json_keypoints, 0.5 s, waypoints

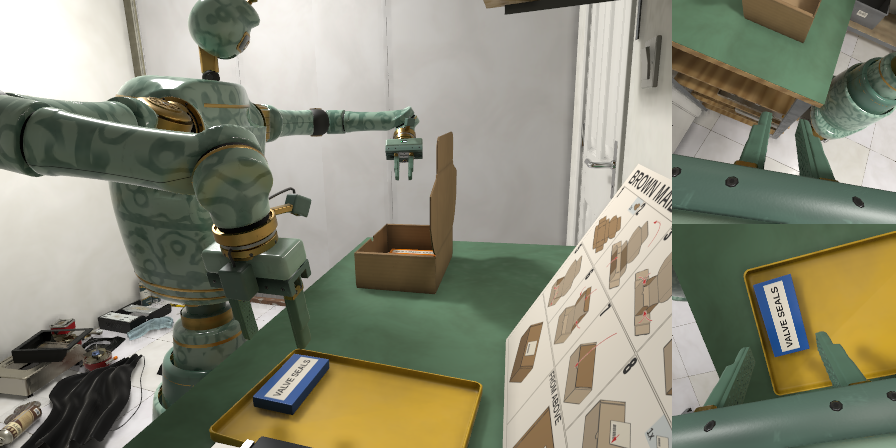R 347 -504 96, 8 22 -97, 96 -28 1, 66. L 482 384 159, -2 -67 -74, -100 2 1, 27. Base. Camera 521 -1002 349, -17 96 -23, 98 16 -6
{"right": {"points": [337.9, -530.8, 213.2, 305.8, -492.5, 95.9, 388.4, -516.5, 97.0]}, "left": {"points": [484.3, 464.4, 248.7, 458.4, 384.8, 159.6, 505.1, 383.8, 159.2]}, "base": [0.0, 0.0, 0.000]}

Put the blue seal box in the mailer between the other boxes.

{"right": {"points": [341.5, -524.1, 194.1, 308.7, -487.3, 76.6, 391.8, -509.6, 77.9]}, "left": {"points": [483.5, 464.6, 248.5, 458.7, 384.6, 159.4, 505.4, 384.3, 159.0]}, "base": [0.0, 0.2, 0.001]}
